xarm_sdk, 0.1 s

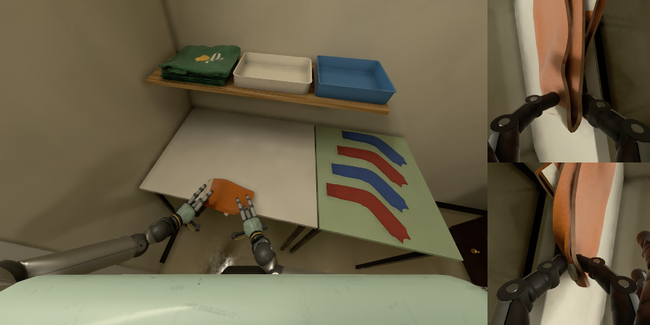R 428 -6 776, 85 29 -44, 42 15 90, 2, tips 0 -9 145, 23 77 145, 0 11 147, -23 78 145. L 464 185 787, 68 -58 -45, -34 30 -89, 19, tips 0 19 145, 23 -103 129, 0 -17 146, -23 -101 130. Base. Head 0 53. Camera 127 1 1555, 61 0 -80, 0 -100 0
right.set_servo_cartesian([428.1, -6.5, 775.9, 116.4, 0.1, 109.0])
right.set_gripper_position(12)
right.move_thumb(0.0, -9.0, 145.3)
right.move_index(23.0, 77.4, 145.0)
right.move_middle(0.0, 10.6, 146.9)
right.move_ring(-23.0, 78.0, 144.7)
left.set_servo_cartesian([463.6, 185.3, 787.0, -116.7, 0.3, -130.9])
left.set_gripper_position(128)
left.move_thumb(0.0, 19.5, 144.8)
left.move_index(23.0, -102.6, 129.0)
left.move_middle(0.0, -17.3, 145.8)
left.move_ring(-23.0, -101.3, 130.1)
base.move(0.0, 0.0, 0.0)
head.move(0.0, 52.6)

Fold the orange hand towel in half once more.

right.set_servo_cartesian([428.0, -6.5, 775.9, 116.4, 0.1, 109.0])
right.set_gripper_position(0)
right.move_thumb(0.0, 24.5, 122.8)
right.move_index(23.0, 78.0, 144.9)
right.move_middle(0.0, -37.1, 110.1)
right.move_ring(-23.0, 77.7, 144.9)
left.set_servo_cartesian([462.9, 185.2, 789.4, -116.7, 0.3, -130.9])
left.set_gripper_position(113)
left.move_thumb(0.0, 19.2, 144.7)
left.move_index(23.0, -102.6, 129.9)
left.move_middle(0.0, -17.5, 146.2)
left.move_ring(-23.0, -102.9, 128.8)
base.move(-0.1, 0.0, 0.0)
head.move(-0.2, 52.6)
